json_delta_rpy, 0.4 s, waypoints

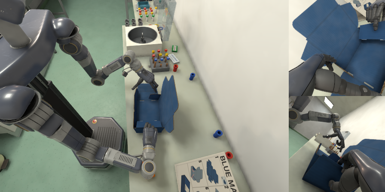R 491 -117 56, 3 68 -73, 2 73 68, 23, tips 15 20 124, 15 73 125, 6 43 74, -10 40 66, -22 39 59. L 490 147 104, 12 -7 -99, -87 46 -14, 96, tips 81 27 94, 21 -107 123, 4 -78 112, -10 -41 66, -21 -39 60. Base. Camera 487 -425 838, -2 57 -82, 100 3 0

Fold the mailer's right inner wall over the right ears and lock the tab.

{"right": {"position": {"x": -1.0, "y": 1.8, "z": -9.9}, "rotation": {"roll": -0.7, "pitch": 0.7, "yaw": 0.2}, "grip": 0.09, "thumb": {"thumb_x": 0.1, "thumb_y": -0.1, "thumb_z": 0.0}, "index": {"index_x": 0.7, "index_y": -10.1, "index_z": -2.1}, "middle": {"middle_x": -0.3, "middle_y": -1.0, "middle_z": 1.9}, "ring": {"ring_x": 0.0, "ring_y": -0.1, "ring_z": 0.0}, "little": {"little_x": 0.2, "little_y": 0.0, "little_z": 0.1}}, "left": {"position": {"x": -1.2, "y": -8.0, "z": -3.2}, "rotation": {"roll": 0.0, "pitch": 0.1, "yaw": 12.8}, "grip": 0.99, "thumb": {"thumb_x": -0.1, "thumb_y": 0.2, "thumb_z": -0.1}, "index": {"index_x": 0.0, "index_y": 1.2, "index_z": 0.6}, "middle": {"middle_x": 0.0, "middle_y": -7.8, "middle_z": 3.4}, "ring": {"ring_x": -0.1, "ring_y": -0.1, "ring_z": -0.4}, "little": {"little_x": -0.1, "little_y": -0.1, "little_z": 0.3}}, "base": {"forward": 0.0, "left": 0.6, "turn_left": 0.0}}
